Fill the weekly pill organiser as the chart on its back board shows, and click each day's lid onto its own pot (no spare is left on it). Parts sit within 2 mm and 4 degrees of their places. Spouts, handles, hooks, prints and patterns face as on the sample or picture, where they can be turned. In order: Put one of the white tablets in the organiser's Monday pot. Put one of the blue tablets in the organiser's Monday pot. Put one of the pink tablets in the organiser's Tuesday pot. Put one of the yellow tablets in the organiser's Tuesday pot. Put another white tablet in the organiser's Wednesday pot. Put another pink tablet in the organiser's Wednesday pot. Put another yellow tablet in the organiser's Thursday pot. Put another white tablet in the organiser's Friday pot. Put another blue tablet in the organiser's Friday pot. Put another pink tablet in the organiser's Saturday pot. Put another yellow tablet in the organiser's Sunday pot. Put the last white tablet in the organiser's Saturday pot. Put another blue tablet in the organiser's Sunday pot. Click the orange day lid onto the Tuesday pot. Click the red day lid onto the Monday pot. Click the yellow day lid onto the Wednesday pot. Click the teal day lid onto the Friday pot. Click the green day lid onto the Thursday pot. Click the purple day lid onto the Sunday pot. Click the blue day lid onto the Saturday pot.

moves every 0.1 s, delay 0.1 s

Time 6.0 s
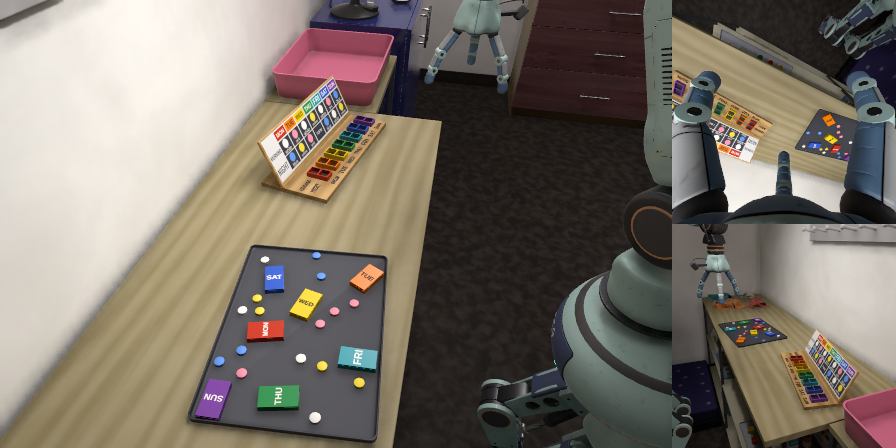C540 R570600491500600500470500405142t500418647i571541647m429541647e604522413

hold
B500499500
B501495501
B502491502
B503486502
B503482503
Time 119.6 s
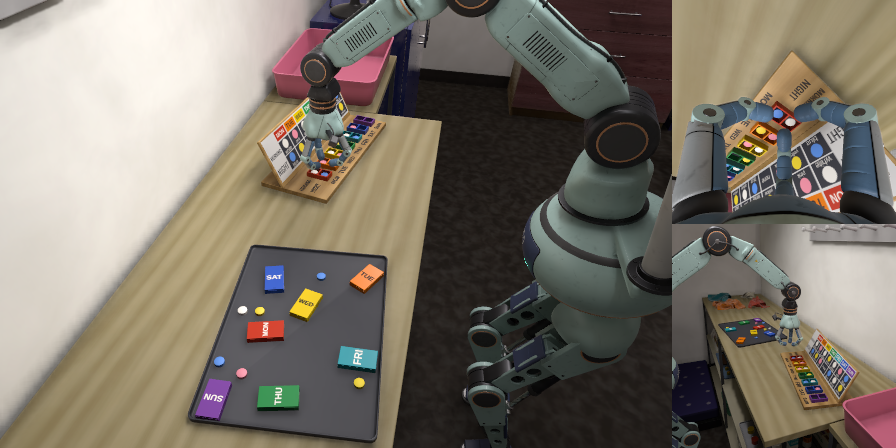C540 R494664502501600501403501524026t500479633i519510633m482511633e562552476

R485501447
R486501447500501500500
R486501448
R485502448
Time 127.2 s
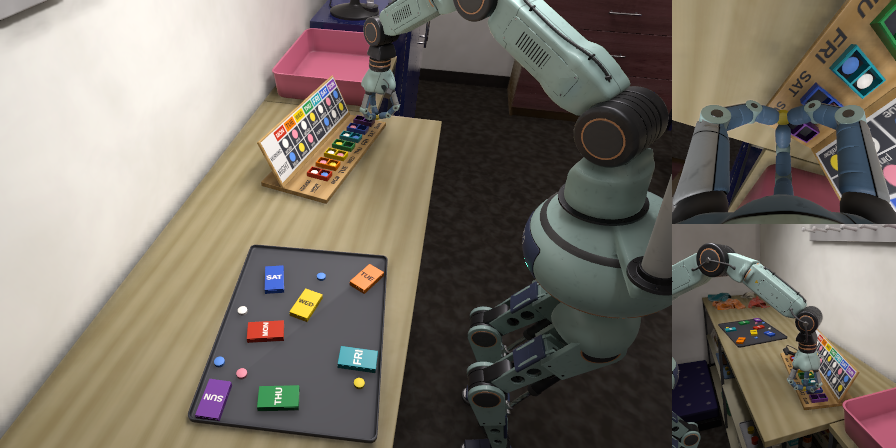C540 R532671578500600499405501530012t500485632i512506632m487506632e577568516

R490508511i498499499m502499499
R492505506
R496502502
Rt500501500
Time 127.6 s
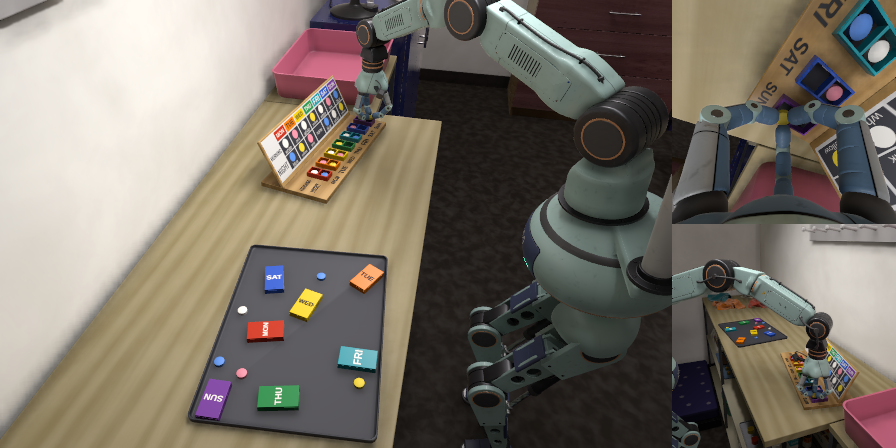C540 R528674584500600499405500530012t500485632i512506632m487506632e575578520

R500500500
hold
Rt500501499
R499502500501500501500
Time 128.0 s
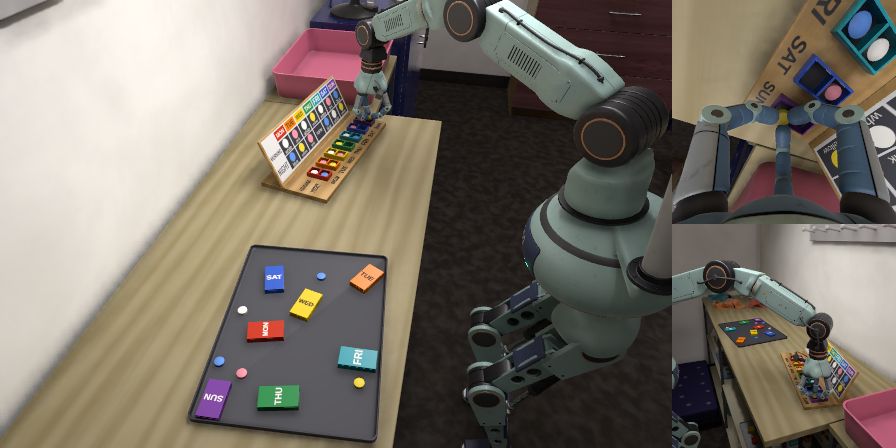C540 R528674584500600500405500530012t500485632i512506632m487506632e575579520

R499505500
hold
hold
hold
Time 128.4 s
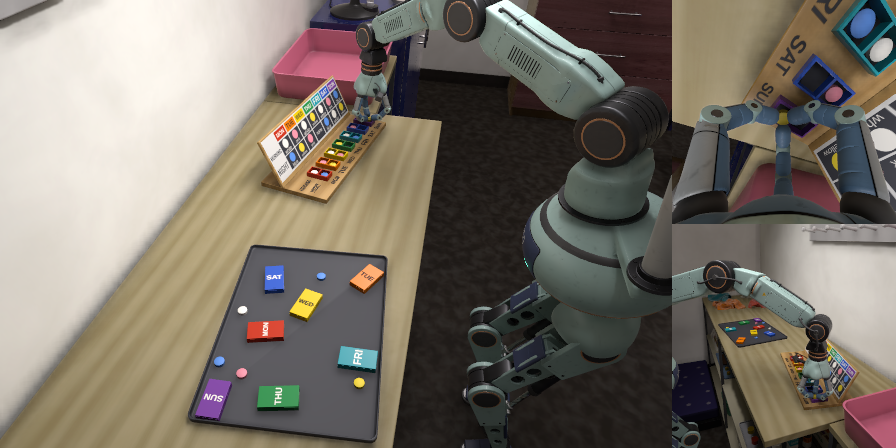C540 R528676584499600500405499530012t500485632i512506632m487506632e575579520

R500500499
hold
Rt500501500i499500500m501500500
Rt500499500i501501500m499501500
Rt500496500i503502500m497502500
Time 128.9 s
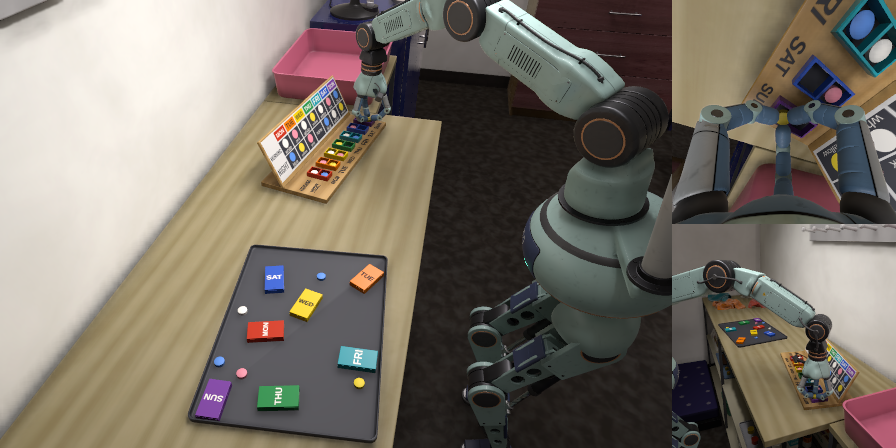C540 R527676584499600501405499530012t500485632i512506632m487506632e575578519

Rt500495500i505502500m495502500
Ri505503500m496503500
hold
hold
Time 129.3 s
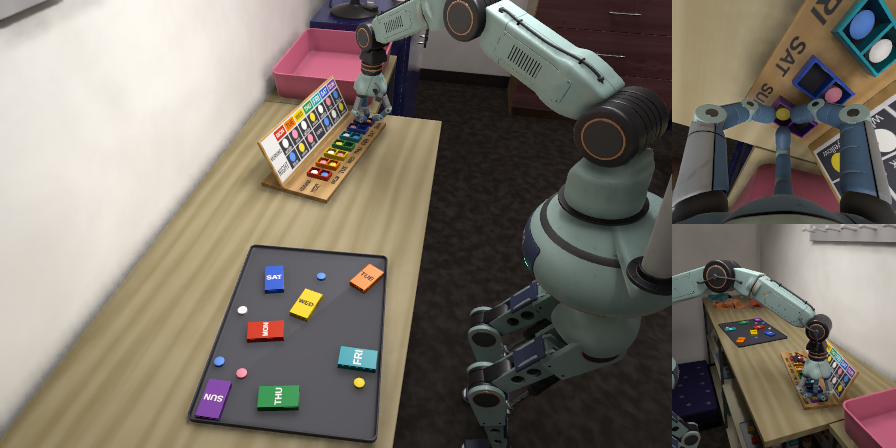C540 R527676584499600501405499530020t500481632i516508632m484508632e575578519

R500499499
R499494496
R497489492
R494487484500501501500
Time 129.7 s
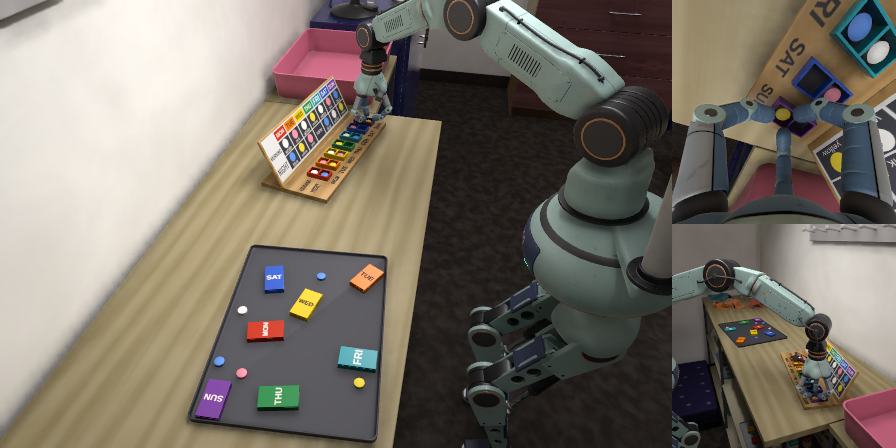C540 R527675583499600501405499530023t500480632i517510632m483510632e575577519

R490487475t500501500i499500500
R486487465499501500500m501500500
R484488457499501500500
R482490452499502501500
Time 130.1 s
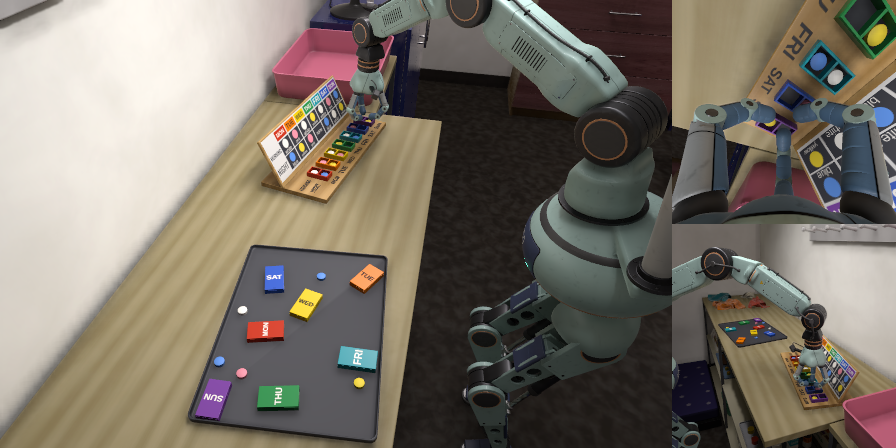C540 R523669573498600500405498531022t500481632i517510632m483510632e574568512

R481492450499502501500
R480494449499502501500
R480495449
R481496449498501501500
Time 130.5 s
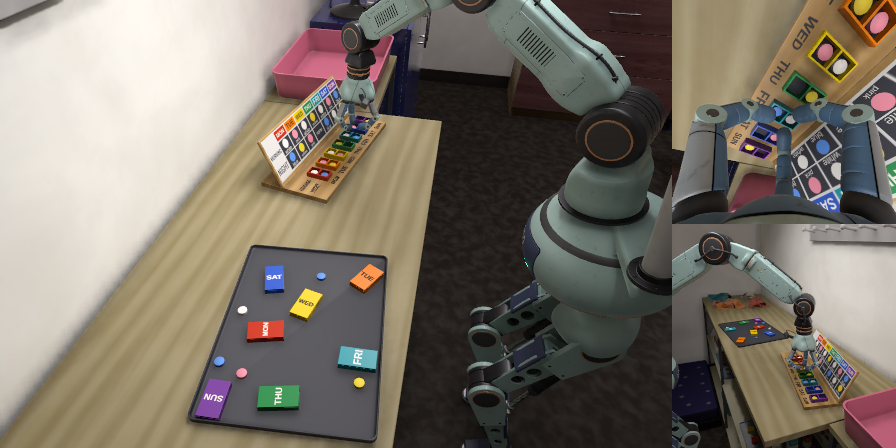C540 R515666551497600500406497534022t500481632i517510632m484510632e571557500

R481497449498502501500
R480498449
R480498449499502501500
R480498449
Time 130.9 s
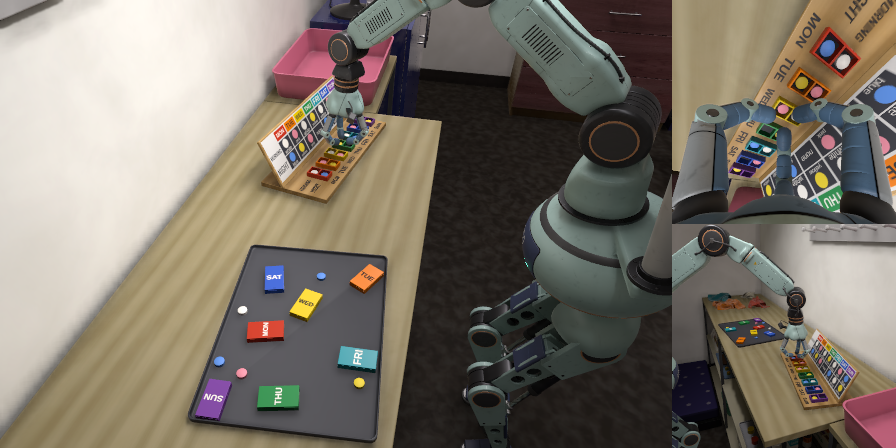C540 R506664529496600499407496536022t500481632i517510632m484510632e568552489

R481499448498501501500
R480499450498502501500
R480500448
R480501449499502501500
